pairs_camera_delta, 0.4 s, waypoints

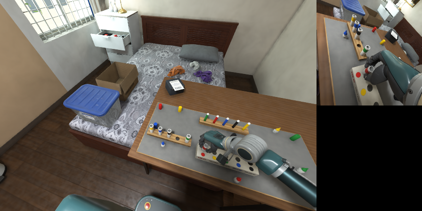R 233 208 599, -7 67 74, -47 -67 57, 18, tips 14 28 125, 25 59 126, 6 62 125, -10 42 56, -22 41 51. Base. Camera 1446, 0 -66 -75

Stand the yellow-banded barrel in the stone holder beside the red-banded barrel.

position x=-15 y=-40 z=-37 rotation rx=+0.0 ry=-0.9 rz=-0.9 grip=+14 thumb thumb_x=+1 thumb_y=-5 thumb_z=+0 index index_x=-1 index_y=+11 index_z=+0 middle middle_x=+0 middle_y=+7 middle_z=+0 ring ring_x=+0 ring_y=-2 ring_z=+6 little little_x=+0 little_y=-1 little_z=+5 | base forward=+0 left=+0 turn_left=+0.0
